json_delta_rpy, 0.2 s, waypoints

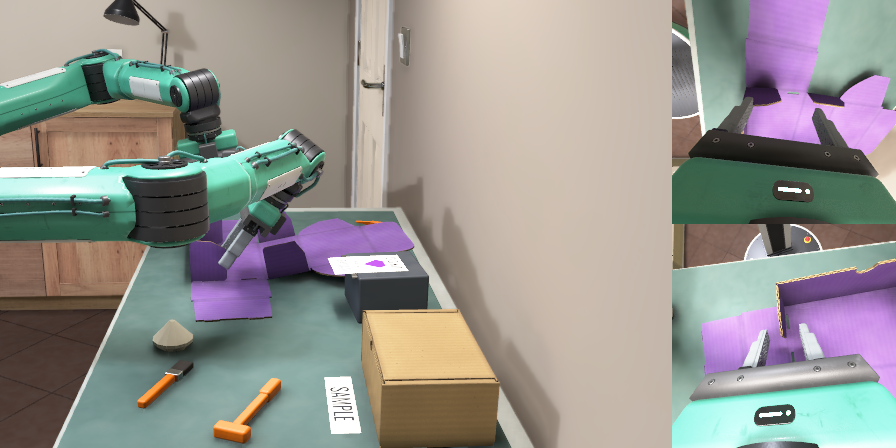R 575 -83 62, -58 7 -81, 13 99 0, 45. L 598 123 110, 19 -2 -98, 97 -14 19, 89. Base. Camera 359 -1394 518, 29 91 -29, 96 -29 2

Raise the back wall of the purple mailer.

{"right": {"position": {"x": 44.7, "y": -8.5, "z": 2.7}, "rotation": {"roll": -0.8, "pitch": -4.5, "yaw": 0.0}}, "left": {"position": {"x": 1.2, "y": 0.2, "z": -9.2}, "rotation": {"roll": 0.0, "pitch": -1.1, "yaw": 0.2}}, "base": {"forward": 0.0, "left": -0.1, "turn_left": 0.0}}
